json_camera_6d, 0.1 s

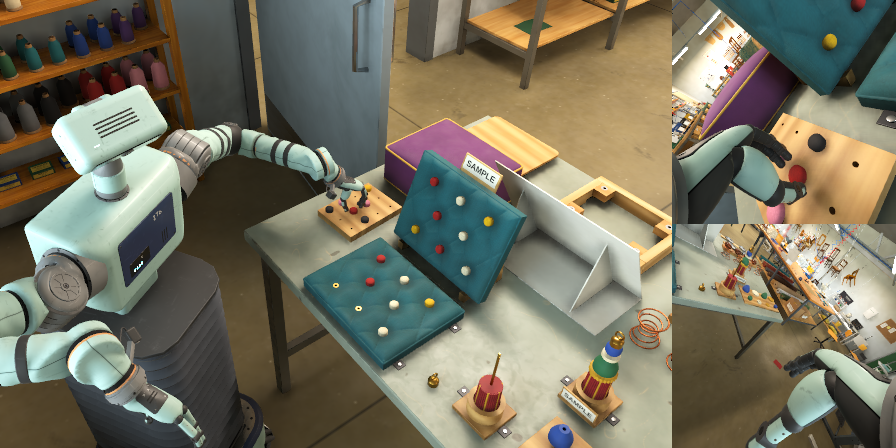R -263 335 1032, 1 73 68, 92 26 -30, 81, tips 13 -10 103, 18 89 104, 3 90 105. L 50 -52 1840, 1 73 68, -91 29 -30, 31, tips 13 -18 105, 18 -61 105, 3 -61 106. Base. Camera 1255, -1 -74 -68
{"right": {"position": [-0.263, 0.335, 1.032], "rotation": [0.396, -0.625, 0.673, 0.918, 0.263, -0.296], "gripper": 0.081, "thumb": [0.013, -0.010, 0.103], "index": [0.018, 0.089, 0.104], "middle": [0.003, 0.090, 0.105]}, "left": {"position": [0.050, -0.052, 1.840], "rotation": [0.411, 0.615, -0.672, -0.911, 0.285, -0.296], "gripper": 0.031, "thumb": [0.013, -0.018, 0.105], "index": [0.018, -0.061, 0.105], "middle": [0.003, -0.061, 0.106]}, "base": [0.000, 0.000, 0.000]}

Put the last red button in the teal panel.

{"right": {"position": [-0.263, 0.335, 1.032], "rotation": [0.396, -0.626, 0.672, 0.918, 0.264, -0.295], "gripper": 0.081, "thumb": [0.013, -0.010, 0.103], "index": [0.018, 0.089, 0.104], "middle": [0.003, 0.090, 0.105]}, "left": {"position": [0.050, -0.043, 1.848], "rotation": [0.412, 0.615, -0.673, -0.911, 0.286, -0.296], "gripper": 0.022, "thumb": [0.013, -0.024, 0.105], "index": [0.018, -0.057, 0.105], "middle": [0.003, -0.056, 0.106]}, "base": [0.000, 0.000, 0.000]}
